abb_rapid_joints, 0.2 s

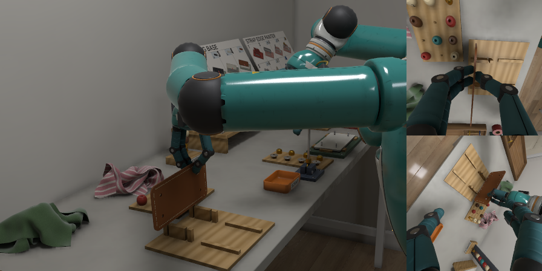R joints 99 46 -55 137 69 -85 68, 367 38 242, 43 44 -79, 57 55 61, 112, tips 0 -65 145, 12 64 147, -12 64 147. L joints 91 51 -62 91 -93 96 -123, 521 144 129, 0 0 -100, -100 3 0, 0, tips 0 8 145, 12 -7 146, -12 -7 146. Torso joints 455. Base. Camera -17 1016 484, 49 -83 -27, -87 -50 -3
T_ROB_R: MoveAbsJ [99.3,45.6,-55.4,136.6,69.1,-84.9,68.2], vmax, fine, tool0;
T_ROB_R: g_MoveTo 111.9;
T_ROB_R: Set_thumb [0.0,-65.3,145.3];
T_ROB_R: Set_index [11.5,63.6,147.0];
T_ROB_R: Set_middle [-11.5,63.7,147.0];
T_ROB_L: MoveAbsJ [90.7,50.9,-61.6,91.0,-92.8,96.4,-122.7], vmax, fine, tool0;
T_ROB_L: g_MoveTo 0.0;
T_ROB_L: Set_thumb [0.0,7.8,144.7];
T_ROB_L: Set_index [11.5,-7.3,145.8];
T_ROB_L: Set_middle [-11.5,-7.5,146.0];
Set_torso [455.4];
Set_base [0.0,0.0,0.0];

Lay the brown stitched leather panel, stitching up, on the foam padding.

T_ROB_R: g_MoveTo 112.1;
T_ROB_R: Set_thumb [0.0,-65.2,145.3];
T_ROB_R: Set_index [11.5,63.9,147.0];
T_ROB_R: Set_middle [-11.5,64.1,146.9];
T_ROB_L: MoveAbsJ [92.1,52.8,-59.8,92.6,-88.9,99.2,-120.6], vmax, fine, tool0;
T_ROB_L: Set_thumb [0.0,-3.7,139.4];
T_ROB_L: Set_index [11.5,-0.2,142.9];
T_ROB_L: Set_middle [-11.5,1.5,142.0];
